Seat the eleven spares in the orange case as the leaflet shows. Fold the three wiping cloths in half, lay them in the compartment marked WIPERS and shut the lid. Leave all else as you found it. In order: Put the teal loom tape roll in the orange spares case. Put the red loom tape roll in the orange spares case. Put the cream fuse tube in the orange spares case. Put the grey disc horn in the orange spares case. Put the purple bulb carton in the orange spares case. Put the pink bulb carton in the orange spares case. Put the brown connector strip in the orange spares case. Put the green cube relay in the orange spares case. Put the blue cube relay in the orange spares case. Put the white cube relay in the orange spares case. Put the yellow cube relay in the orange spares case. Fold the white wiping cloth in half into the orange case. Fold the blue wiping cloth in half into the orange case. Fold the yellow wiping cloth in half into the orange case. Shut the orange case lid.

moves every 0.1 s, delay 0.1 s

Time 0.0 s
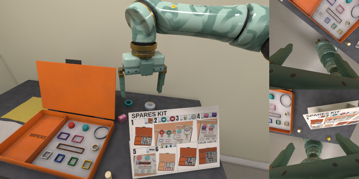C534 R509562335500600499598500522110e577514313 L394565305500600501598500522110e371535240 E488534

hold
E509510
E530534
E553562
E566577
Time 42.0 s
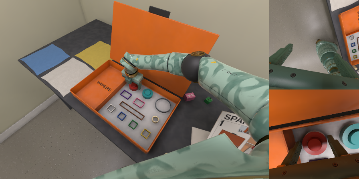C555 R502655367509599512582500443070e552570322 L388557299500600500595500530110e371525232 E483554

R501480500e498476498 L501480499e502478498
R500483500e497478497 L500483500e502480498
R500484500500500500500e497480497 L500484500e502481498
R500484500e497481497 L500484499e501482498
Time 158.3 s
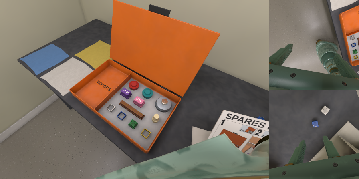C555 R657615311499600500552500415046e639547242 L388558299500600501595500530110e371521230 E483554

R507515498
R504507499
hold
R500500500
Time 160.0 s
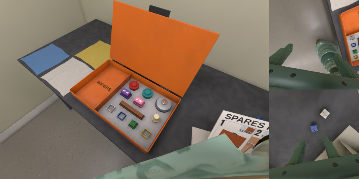C554 R659621311500600500552500415046e639531251 L388559299500600501595500530110e371521230 E483554

hold
hold
R501500499
R501506500
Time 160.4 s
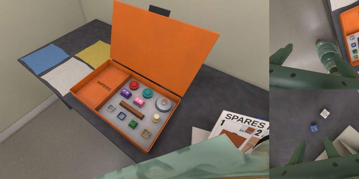C554 R659621311499600500552500415046e639530252 L388558299500600500595500530110e371521230 E483554

R500513500
R500521500
R500526500500500499500
R501529500
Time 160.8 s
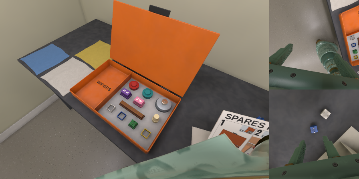C554 R660627311499600500552500415046e639532254 L388558299500600501595500530110e371521230 E483554

R501528500
R500522500
R500515500
R500508500
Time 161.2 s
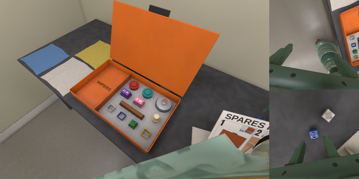C555 R660639311500600500552500415046e639536261 L388558299500600500595500530110e371521230 E483554

hold
hold
hold
R500503500
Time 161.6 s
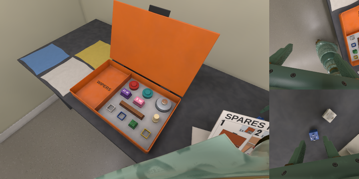C554 R660641311500600500552500415046e639537262 L388558299500600501595500530110e371521230 E483554

R500506500
R500510500
R500513500
R500515500501499500500
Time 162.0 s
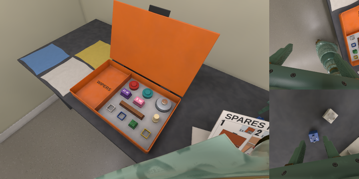C554 R660644311500600500552500415046e639538264 L388558299500600501595500530110e371521230 E483554

R500515500
R500514500
R500513500
R500511500
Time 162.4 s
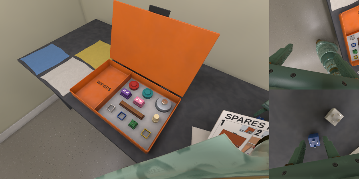C554 R660651311500600501553501415046e638541269 L388558299500600501595500530110e371521230 E483554

R501508500
R500504499
hold
hold
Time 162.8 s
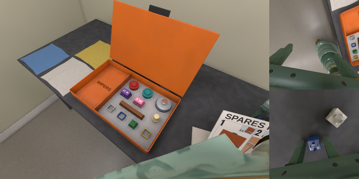C555 R660654311500600501553500415046e637542272 L388558299500600500595500530110e371521230 E483554

hold
R500500500500500500496
hold
R500499500500500500496
hold
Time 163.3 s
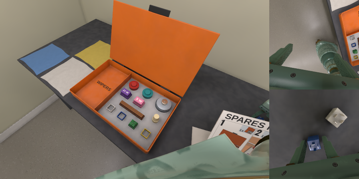C554 R660654311500600501553500415042e637542272 L388558299500600500595500530110e371521230 E483554

R500500500500500500496
hold
R501500500500500500496
hold
